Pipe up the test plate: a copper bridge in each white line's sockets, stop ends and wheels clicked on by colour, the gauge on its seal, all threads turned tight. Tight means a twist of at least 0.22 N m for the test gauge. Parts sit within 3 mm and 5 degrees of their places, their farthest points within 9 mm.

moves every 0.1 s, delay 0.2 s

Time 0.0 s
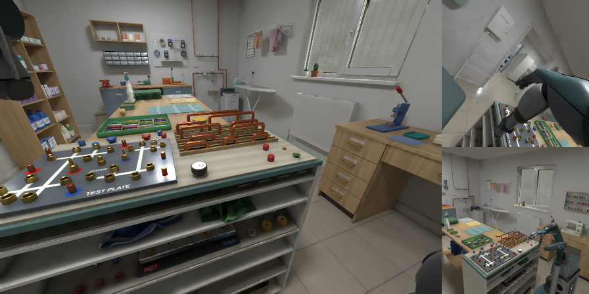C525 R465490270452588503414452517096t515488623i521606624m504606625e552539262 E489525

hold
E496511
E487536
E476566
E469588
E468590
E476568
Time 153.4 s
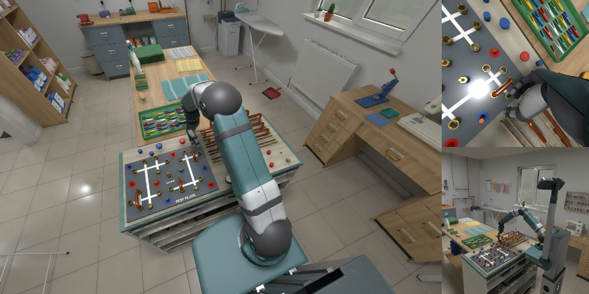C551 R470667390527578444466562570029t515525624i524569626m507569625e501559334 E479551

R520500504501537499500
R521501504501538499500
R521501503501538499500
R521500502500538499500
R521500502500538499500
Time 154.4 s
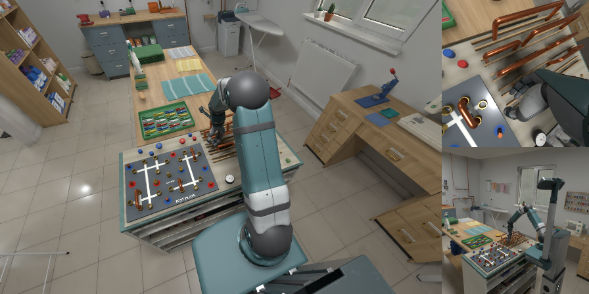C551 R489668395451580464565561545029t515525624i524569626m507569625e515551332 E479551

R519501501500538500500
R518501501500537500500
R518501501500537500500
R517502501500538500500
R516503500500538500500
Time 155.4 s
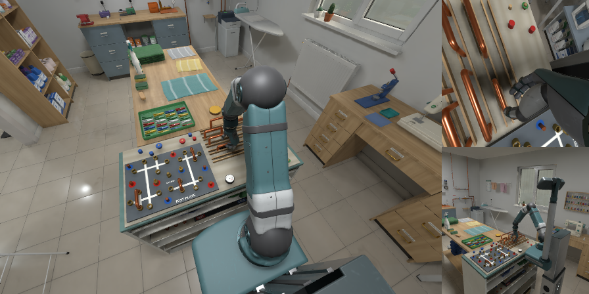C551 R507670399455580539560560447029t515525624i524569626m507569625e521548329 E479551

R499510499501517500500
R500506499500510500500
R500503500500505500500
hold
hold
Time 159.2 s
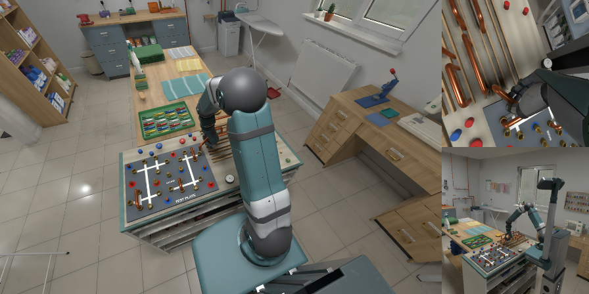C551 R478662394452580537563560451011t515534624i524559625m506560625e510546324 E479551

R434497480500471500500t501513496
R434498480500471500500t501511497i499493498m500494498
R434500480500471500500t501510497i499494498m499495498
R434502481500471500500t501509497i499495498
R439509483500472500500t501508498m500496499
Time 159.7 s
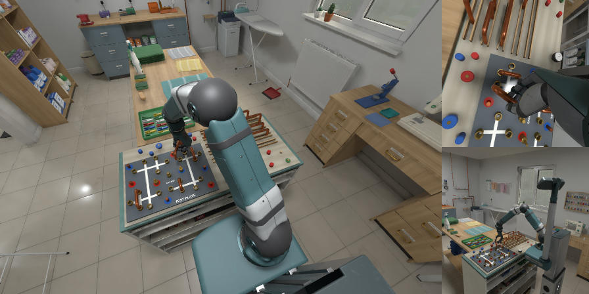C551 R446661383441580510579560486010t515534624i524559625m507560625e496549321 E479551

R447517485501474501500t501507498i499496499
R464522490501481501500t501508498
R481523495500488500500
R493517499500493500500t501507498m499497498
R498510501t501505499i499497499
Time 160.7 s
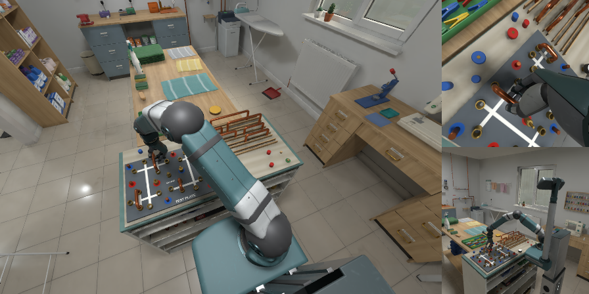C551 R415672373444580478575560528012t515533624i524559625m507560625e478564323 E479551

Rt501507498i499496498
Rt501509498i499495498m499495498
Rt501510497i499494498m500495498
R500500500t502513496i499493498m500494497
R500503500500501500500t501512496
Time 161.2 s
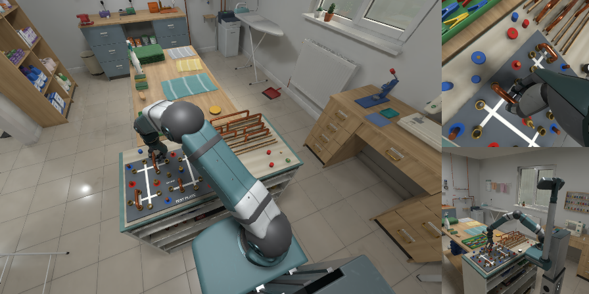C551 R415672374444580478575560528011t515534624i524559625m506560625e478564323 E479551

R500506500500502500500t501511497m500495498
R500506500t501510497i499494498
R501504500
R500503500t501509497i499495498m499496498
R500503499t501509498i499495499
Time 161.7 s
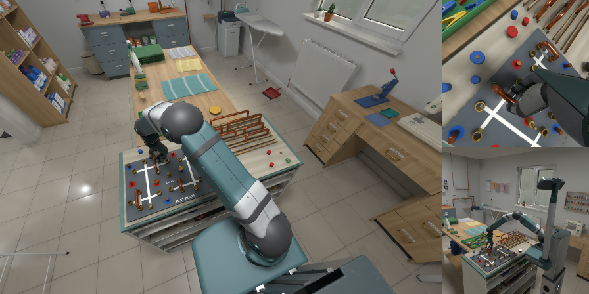C551 R415674374444580479575560527010t515534624i524559625m507560625e478565323 E479551

Rt501508498m500496499
R502500499t501509498
R502500500t501508498
R501500502t501506499i499496499m500498499
R500501502t500505499i499497499
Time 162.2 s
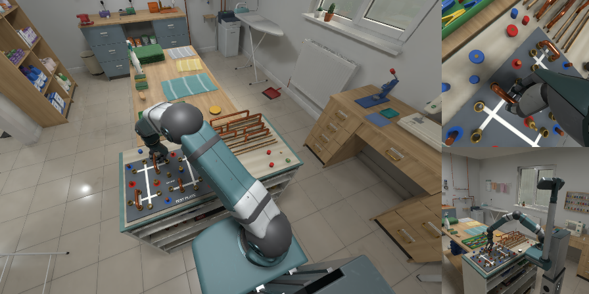C551 R415675373444580479575560527011t515534624i524559626m507560625e477565323 E479551

R499501501t500504499i500498499m499499499
R498500500t500503499
R498500499t501502499i500499499m499500500
R500501499
R502501499t501505499i499497500m500499500
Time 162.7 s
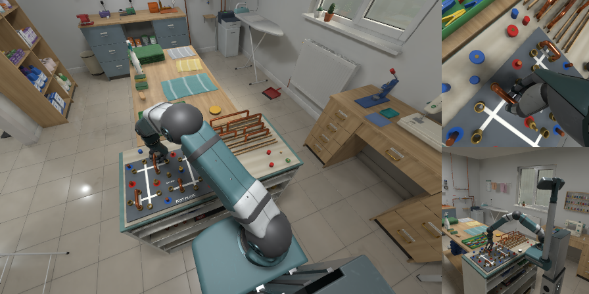C551 R415675374444580479575560527012t515533625i524559625m506560625e477566323 E479551

R503500500t500508498i499496499m501497499
R502500501t500512496i499494498m500495498
R500500502t500510497m500496498
R499500502t500508498i500496499m500497499
R499501501t500507498
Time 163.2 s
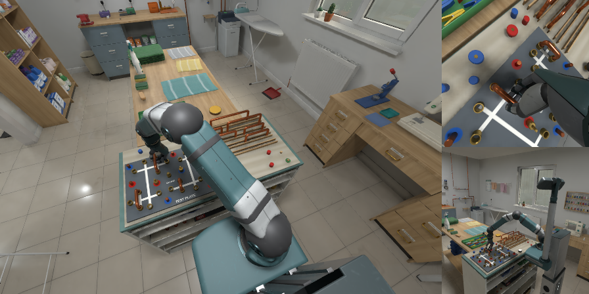C551 R415676374444580479575560527010t515534624i524559625m506559625e477566323 E479551

R500502499
Rt501506499m500498499
Ri499497499
Rt500505499
Rt500504499i499498499m500499500
Rt500502499
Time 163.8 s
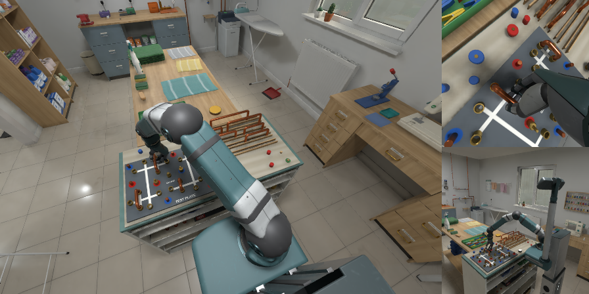C551 R415676374444580479575560527012t515533625i524559625m507560625e477566324 E479551

R499501499
R499502499i500498500m500499500
R499503499t500505499i500497499m500498499
R500503499t500508498i500496499m500497498
R501503500
R502503501t500506499m499499500
R501503501t500504499i499499500
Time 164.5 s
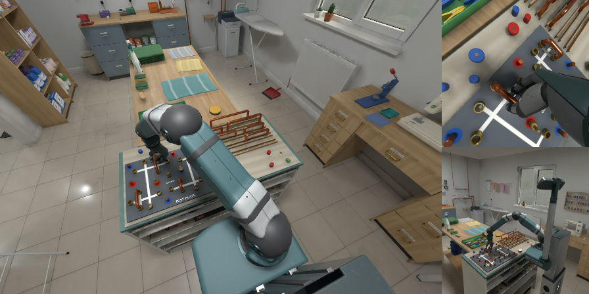C551 R415678373444580479575560527008t515535624i524557625m507558624e477567324 E479551

R500502501
R500502500t501502499
R501502500t501501500i500501500m500501500
R501502500t500499501i501503501m501502501
Rt500499501
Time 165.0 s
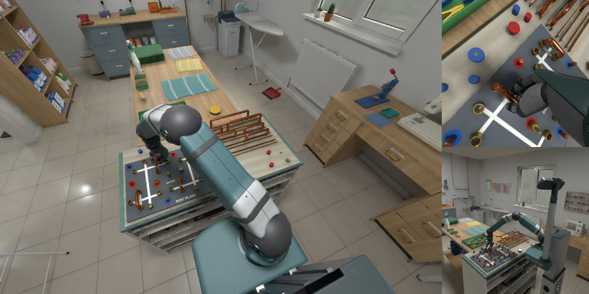C551 R415679373444580479575560527007t515535624i523556625m506558624e476567324 E479551

R501501500
R500501500i500501500
hold
hold
Rt500501499
Rt500502499
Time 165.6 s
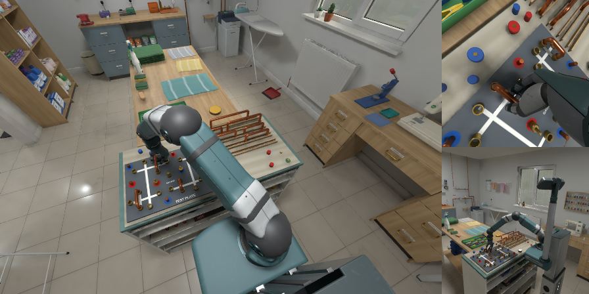C551 R415679373444580479575560527011t515533625i524559626m507559625e476568324 E479551

Rt500496499i500505500m500505500
Rt500490499i500510500m500510500
Rt500490500
Rt500495500i500505500
R501499500
R502496501
R503493501500501500500
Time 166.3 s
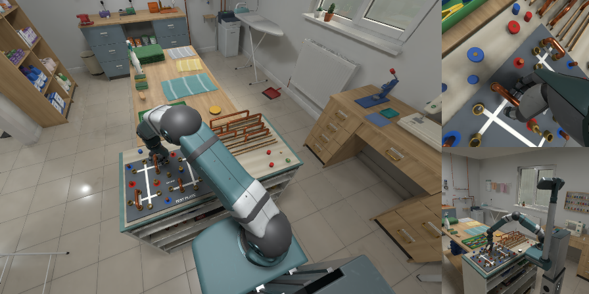C551 R415679373444580479575560527030t515524624i524569626m507569625e476568324 E479551

R504491501
R505491502
R505490502500501500500
R505491501
R503494501
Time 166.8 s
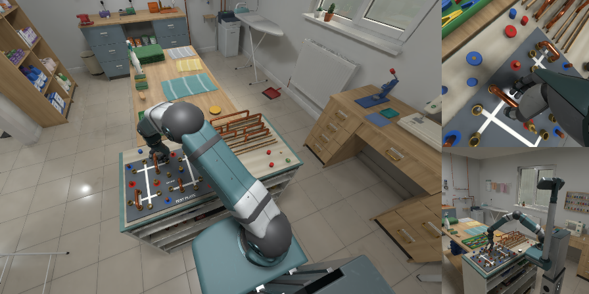C551 R417676374443580480576560526030t515524624i524569626m507569625e478565324 E479551

hold
hold
R500500500
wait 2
Rt500511501i500488500m500488500
hold
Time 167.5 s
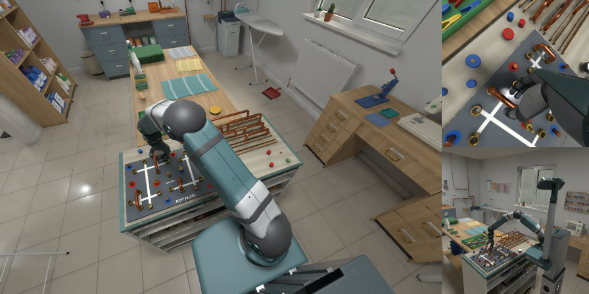C551 R418673375443580480576560525030t515524624i524569626m507569625e479564323 E479551

Rt500510500i500493499m500494499
Rt500503499i500497499m500499499
Rt500504498i500496499m499497499
Rt500501500i500499500m500497500
Rt500504499i499499500m500499500
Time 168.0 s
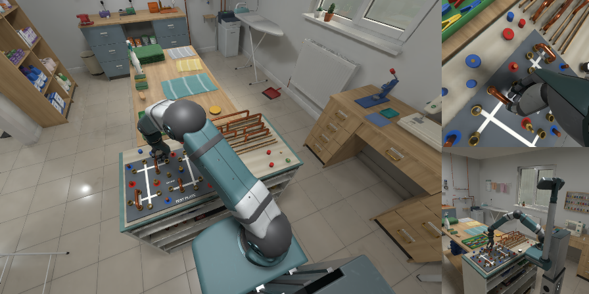C551 R418673374443580480576560525008t515536624i524558625m507560625e479564323 E479551

Rt501510497i499497498m500497498
Rt500501500i500499500m500499500
R501499500t500503499i500498499m500497499
Rt501507498i499496499m499496499
Rt500495502i500502501m500502501
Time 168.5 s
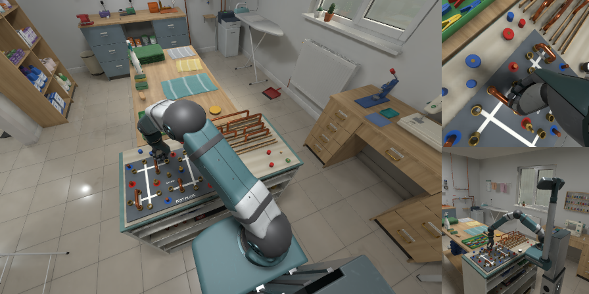C551 R418673374443580480576560525000t515542623i523555624m506556624e479564323 E479551

hold
hold
hold
hold
R499502500
R498503500
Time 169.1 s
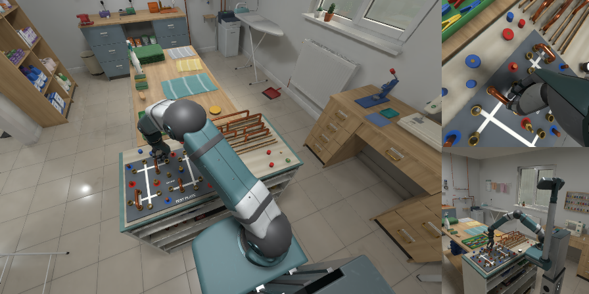C551 R418673374443580480576560525005t515537625i523556625m506557625e479563323 E479551

R499504499
R500504499
R500505500
R499505500
R498505499
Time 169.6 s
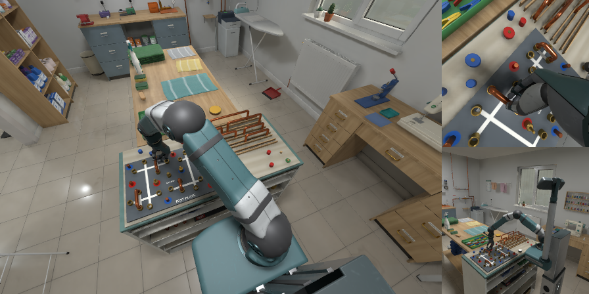C551 R417675374443580480576560526006t516536625i523556625m506557625e479564324 E479551

R498505499t500501499
R499505499
R499506499500499500500
R499506500
R499506500t500503499
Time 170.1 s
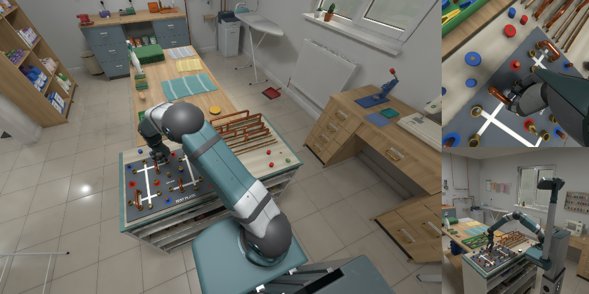C551 R417677374443580480576560526007t515535624i523557625m506557625e478566324 E479551

Ri500499500m500499500
hold
hold
R500499499
R501492500
R505482502500501499500t500502500i500502500m500502500
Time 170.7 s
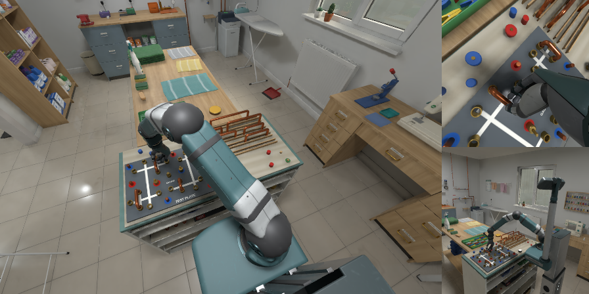C551 R417677374443580480575560526008t515533624i523556625m506556625e477566324 E479551

R514474504500503500500t500496500i500506500m500506500
R531475509500509500500t500493500i500508500m500508500
R548482514500515500500t500494500
R558490518500518500500t500492500i500508500m500507500
R563495519500519500500
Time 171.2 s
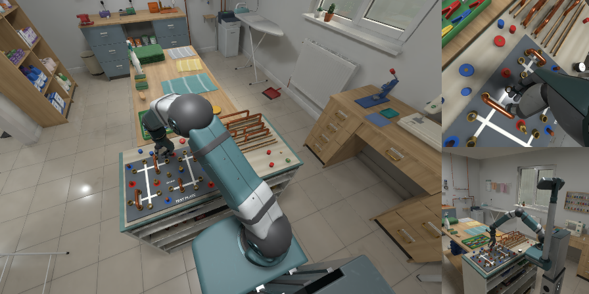C551 R426667377442580485578560519016t515531624i523562625m506563625e483559323 E479551

R564499519500520500500
R564501518499520500500
R564501518499520500500
R563501519500521500500
R563501519500521500500
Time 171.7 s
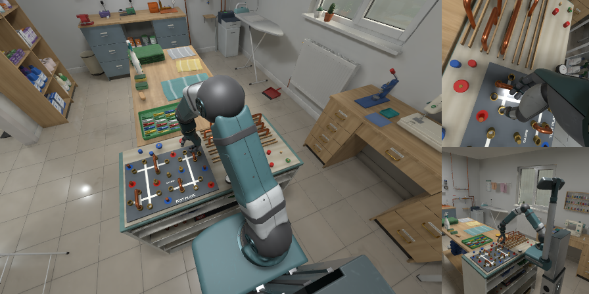C551 R456666386440580505580560494029t515525624i523569625m507568625e500550324 E479551

R563501519500521500500
R563502519500521500500
R563502520500522500500
R563501519500522500500
R562501519500521500500
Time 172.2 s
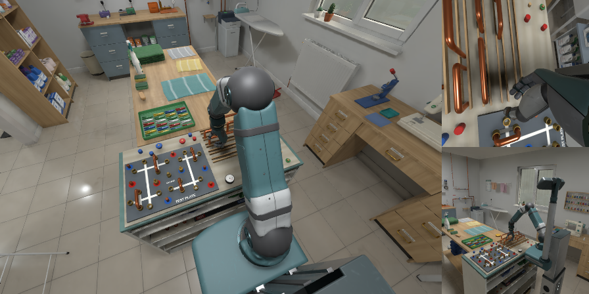C551 R494666398447580529570560461029t515525624i523569625m507568625e514547327 E479551

R562501519500521500500
R562502520500520500500
R562502520500520500500
R561502520500520500500
R557503518500518500500
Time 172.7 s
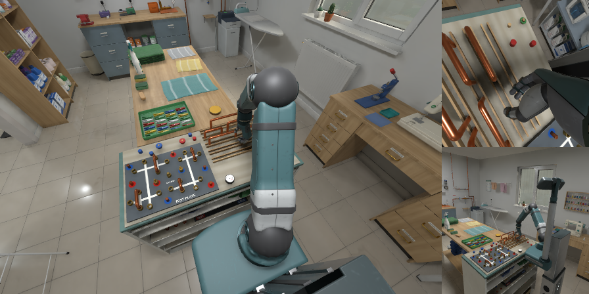C551 R528667408462580547550560438029t515525624i523569625m507568625e528549332 E479551

R550504516500516500500
R538505512501512500500
R525505508501508500500
R513505505500505500500
R505504503
